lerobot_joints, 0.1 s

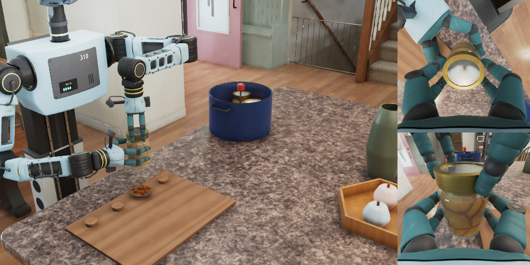R joints -2 20 -20 112 92 -65 19, 380 22 112, 5 99 -16, 100 -6 -1, 72, tips 19 -43 131, 19 45 131, -19 44 131, -19 -44 131. L joints 93 26 -88 112 -87 91 -135, 381 27 171, 1 -1 -100, -75 66 -1, 59, tips 19 37 130, 19 -38 131, -19 -37 131, -19 37 131. Torso joints 793. Base. Camera 1426 -877 808, -59 69 -42, 76 64 -2
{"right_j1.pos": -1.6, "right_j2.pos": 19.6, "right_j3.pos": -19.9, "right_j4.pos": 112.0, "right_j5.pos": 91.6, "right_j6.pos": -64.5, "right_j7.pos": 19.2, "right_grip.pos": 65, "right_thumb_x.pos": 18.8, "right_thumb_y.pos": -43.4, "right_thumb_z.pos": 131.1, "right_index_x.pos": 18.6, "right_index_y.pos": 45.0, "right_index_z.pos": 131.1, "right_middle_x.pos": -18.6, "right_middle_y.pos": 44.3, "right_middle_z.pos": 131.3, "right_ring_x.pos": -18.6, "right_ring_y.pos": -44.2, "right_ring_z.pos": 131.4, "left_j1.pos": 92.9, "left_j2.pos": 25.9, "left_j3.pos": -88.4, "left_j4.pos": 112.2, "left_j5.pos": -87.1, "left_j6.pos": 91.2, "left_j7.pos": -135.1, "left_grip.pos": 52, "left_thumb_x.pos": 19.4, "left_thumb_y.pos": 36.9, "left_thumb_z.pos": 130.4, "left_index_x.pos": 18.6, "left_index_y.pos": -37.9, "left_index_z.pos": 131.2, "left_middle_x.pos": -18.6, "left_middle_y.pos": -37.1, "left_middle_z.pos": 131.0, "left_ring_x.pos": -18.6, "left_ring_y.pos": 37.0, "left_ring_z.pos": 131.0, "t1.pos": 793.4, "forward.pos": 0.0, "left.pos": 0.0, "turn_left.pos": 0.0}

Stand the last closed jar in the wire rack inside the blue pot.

{"right_j1.pos": -0.7, "right_j2.pos": 19.8, "right_j3.pos": -20.0, "right_j4.pos": 111.4, "right_j5.pos": 92.2, "right_j6.pos": -65.6, "right_j7.pos": 18.9, "right_grip.pos": 68, "right_thumb_x.pos": 18.8, "right_thumb_y.pos": -46.4, "right_thumb_z.pos": 131.1, "right_index_x.pos": 18.6, "right_index_y.pos": 48.0, "right_index_z.pos": 131.1, "right_middle_x.pos": -18.6, "right_middle_y.pos": 47.3, "right_middle_z.pos": 131.2, "right_ring_x.pos": -18.6, "right_ring_y.pos": -47.2, "right_ring_z.pos": 131.4, "left_j1.pos": 92.9, "left_j2.pos": 25.6, "left_j3.pos": -88.5, "left_j4.pos": 111.8, "left_j5.pos": -86.7, "left_j6.pos": 91.6, "left_j7.pos": -136.0, "left_grip.pos": 39, "left_thumb_x.pos": 18.5, "left_thumb_y.pos": 13.5, "left_thumb_z.pos": 125.7, "left_index_x.pos": 18.6, "left_index_y.pos": -0.9, "left_index_z.pos": 120.4, "left_middle_x.pos": -18.6, "left_middle_y.pos": -0.6, "left_middle_z.pos": 120.1, "left_ring_x.pos": -18.6, "left_ring_y.pos": 0.5, "left_ring_z.pos": 120.1, "t1.pos": 793.7, "forward.pos": 0.0, "left.pos": 0.0, "turn_left.pos": 0.0}
